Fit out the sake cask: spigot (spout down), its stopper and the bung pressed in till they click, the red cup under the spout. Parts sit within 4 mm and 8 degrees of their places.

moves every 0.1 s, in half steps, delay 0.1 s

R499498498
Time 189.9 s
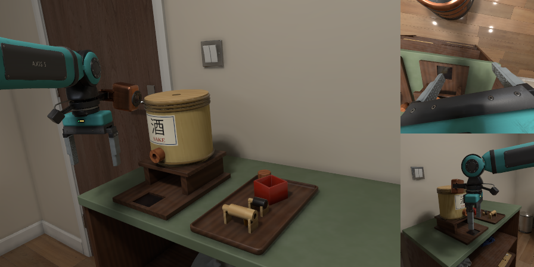C516 R430570448500600500404500528110

R495496489
R489492476500500500495
R487490454502496499500
R489488432506492498488
R511494430514482498500
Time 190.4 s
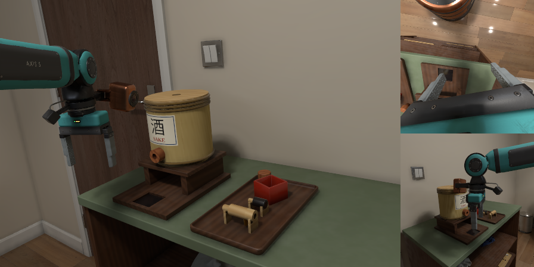C516 R428569444500600500404500527095

R542500442520472496489
R572510460524466496500
R588516471527462495490
R594516475530462497500
R597516477531462499493
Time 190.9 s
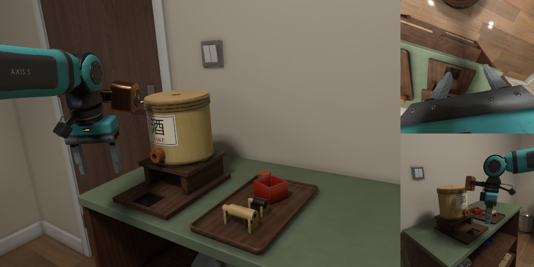C516 R439570434500599515400500506072

R600516476530462501500
R602516477528462501493
R604516476529462503500
R605516475529462505495
R607516473528462507500
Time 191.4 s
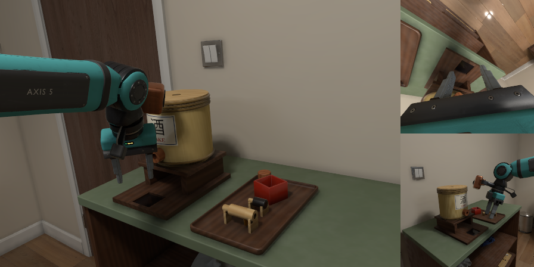C516 R460574430491593535402499478053

R608516473528460507496
R610516471527460508500
R611516471526460510497
R611516468526462514500
R612516469525462514500
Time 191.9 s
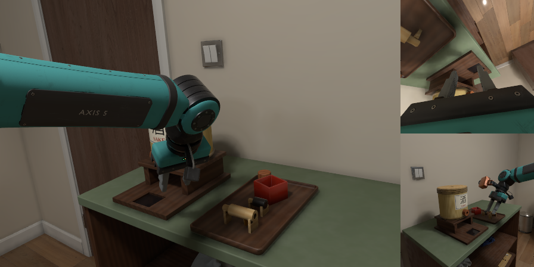C516 R482578424474584547412500452046

R613518467523462517500
R615516466523460518500
R613516465519462518500
R606514466517464517497
R587512472514470515497
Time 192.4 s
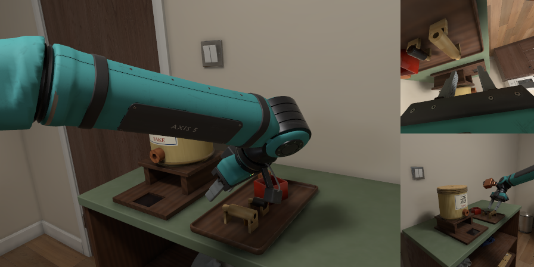C516 R506582418451571550429500430046

R564508479510478513500
R538504486507486508500
R518500491503492505500
hold
hold
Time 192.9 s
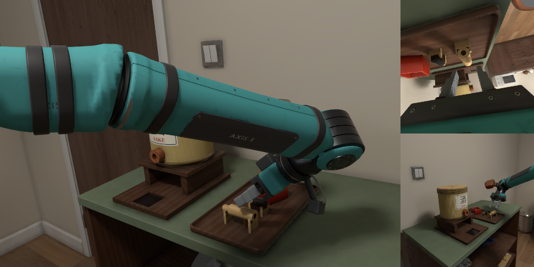C516 R517583414439564547439500421043

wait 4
R497496499
hold
hold
hold
E502500
E517503
E542507
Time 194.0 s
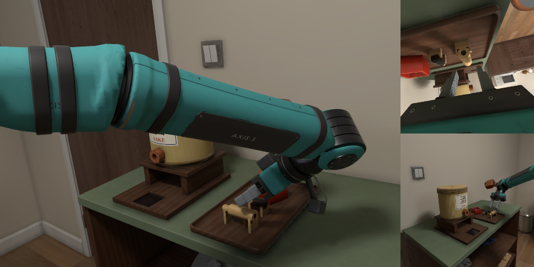C516 R517583414439564547439500421043

E574513
E606518
E632523
R496496498 E649526
E657528
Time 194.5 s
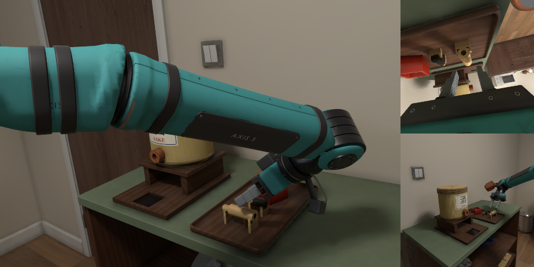C516 R517583414439564547439500421043

E655527
E643525
R498498499 E621521
E592516
E557510
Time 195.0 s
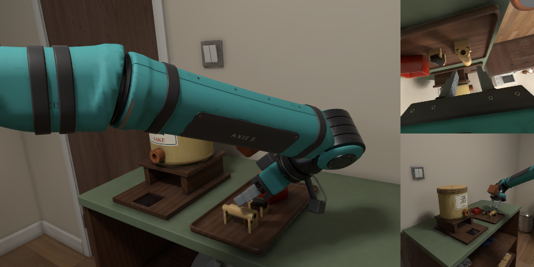C516 R517583414439564547439500421043

hold
hold
hold
hold
hold
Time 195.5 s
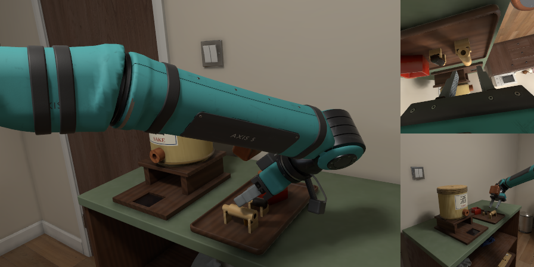C516 R517583414439564547439500421043

hold
R493508501
R490522503
R484538505
R482548506
R485546504
R491536502
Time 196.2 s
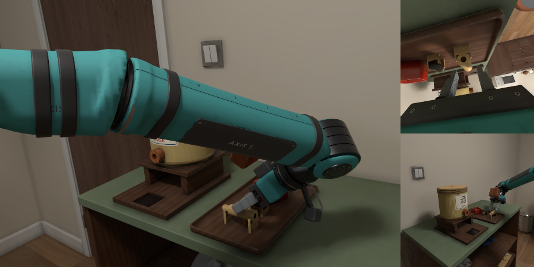C516 R515588415439564547439500421043

R494522499
hold
R497502500500500497500
hold
R499498498502500499460
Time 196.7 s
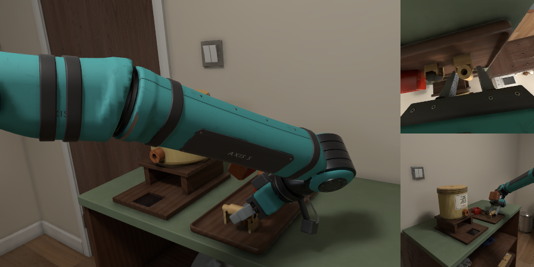C516 R514594416439564547439500421043

R499496498500500500460
R499496498500500500467
hold
hold
hold
R497482500
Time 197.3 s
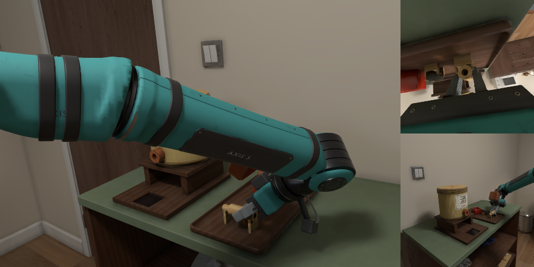C516 R515594416440564547439500421024

R496466501500502500500
R483444508500512500500
R468434517500524500500
R444442535502542499500
R423460548502560499500
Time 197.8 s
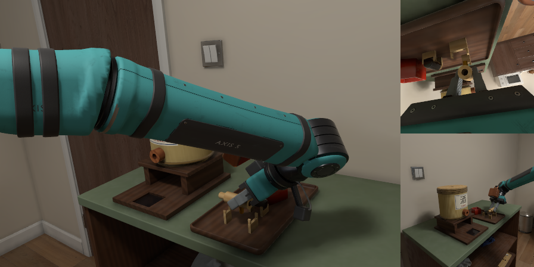C516 R510584418445565553430500428024

R412474556501570499500
R405480555501576498500
R402482553503578500500
R401482551503578499500
R403482546503574499500
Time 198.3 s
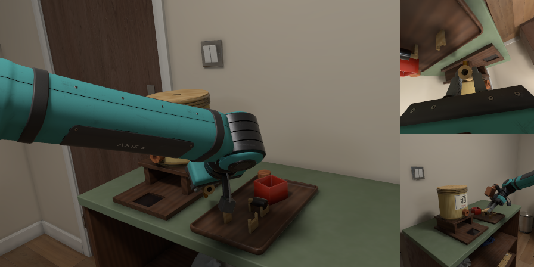C516 R494581429475565572406500467024

R407482542501570498500
R414482536502562498500
R426482528502554498500
R436484523502546500500
R441486519502542500500
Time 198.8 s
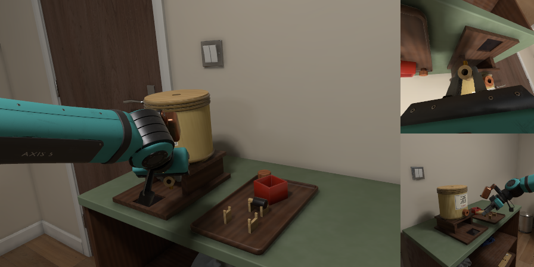C516 R476578437510565575401501512024

R446486519502538500500
R449484517502534500500
R450484516502532499500
R453486516502530499500
R453486516502530499500
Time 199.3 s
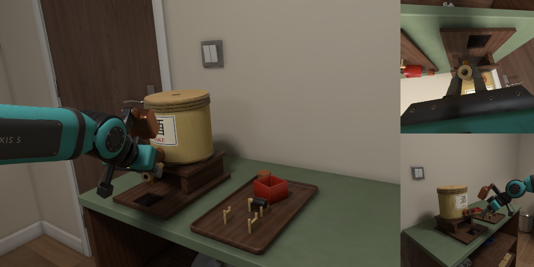C516 R466576441529565570407501537024

R453486518500532500500
R453486522500534500500
R460484528502534499500
R481486530502526499500
R500492529
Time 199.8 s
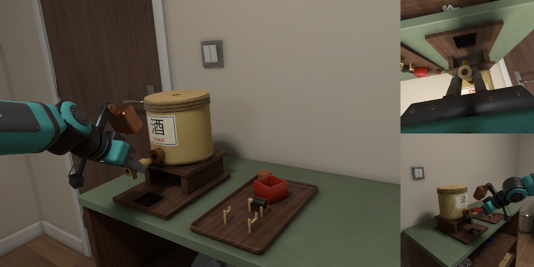C516 R456573446544565562418501557024

R507494520
hold
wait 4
R500498497
R502498496
hold
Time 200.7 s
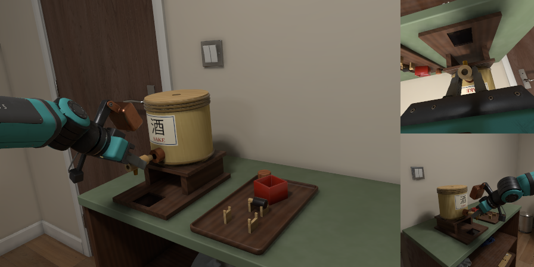C516 R457573449547565560421501561024

hold
hold
R502500503500502500500
R505502506500504497500
R507502510
R507500509
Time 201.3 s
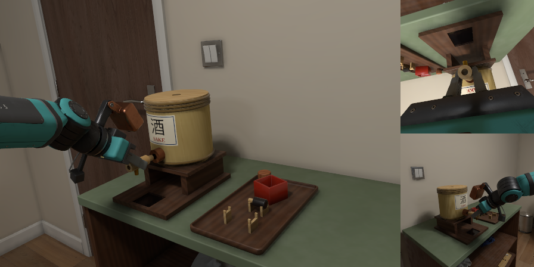C516 R458573450547565560421501561024

R507498509
R509498511
R510498513
R511498514
R512498516
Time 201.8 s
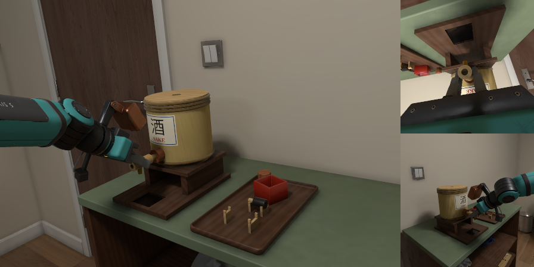C516 R459573452549564559422502562024

R512498516
R512498516
R513498513
R510498510
R506498508
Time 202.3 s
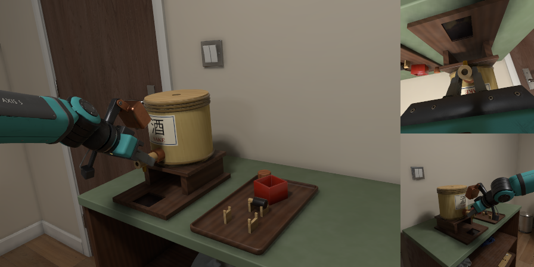C516 R462573455548564559421502562024

R500498500
R497498492
R495498491
hold
R495498491500502500500
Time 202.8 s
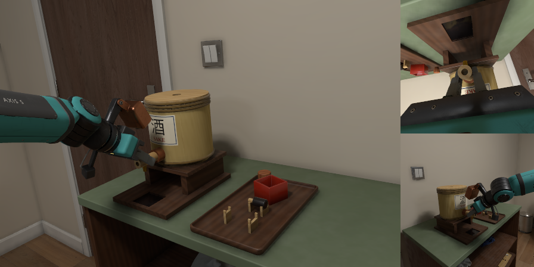C516 R462573455548564559421502562024

hold
hold
hold
R495498491500502500520
hold
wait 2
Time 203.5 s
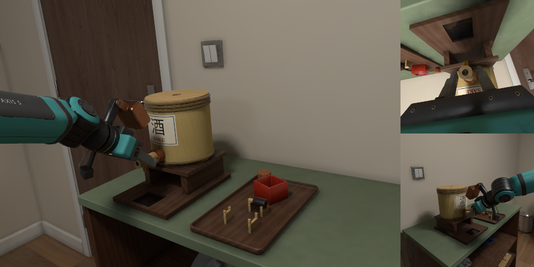C516 R461573454549564559422502562044

R496494495
R487482484
R484460480500490500497
R486434483500476500500
R504432489500464500500
